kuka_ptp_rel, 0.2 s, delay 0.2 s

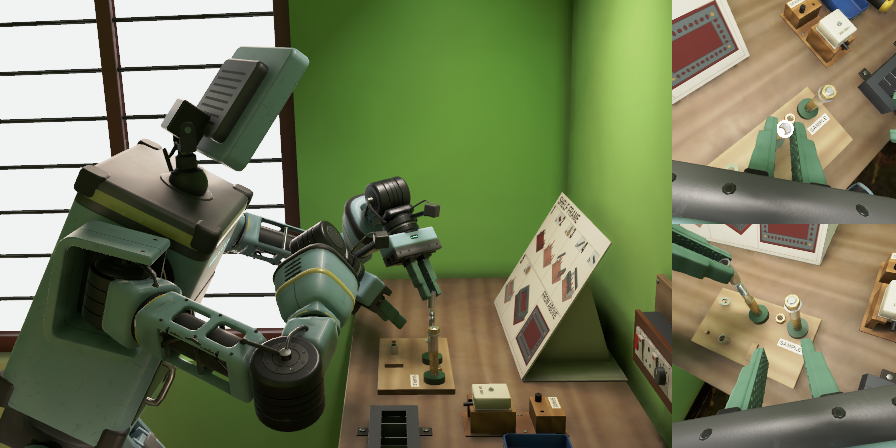R joints 102 35 -66 131 -126 85 54, 481 -51 148, 56 38 -73, 56 -83 -1, 35. L joints 87 24 -39 109 -119 95 11, 553 67 153, 37 -47 -80, -77 -63 1, 15. Torso joints 387. Base. Camera 500 -1390 662, -8 97 -25, 100 7 -4

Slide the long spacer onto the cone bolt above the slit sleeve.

L: PTP_REL {A1 -2.28, A2 0.69, A3 -0.83, A4 0.55, A5 -1.40, A6 -1.96, A7 -0.58}
L: GRIP(0.0)
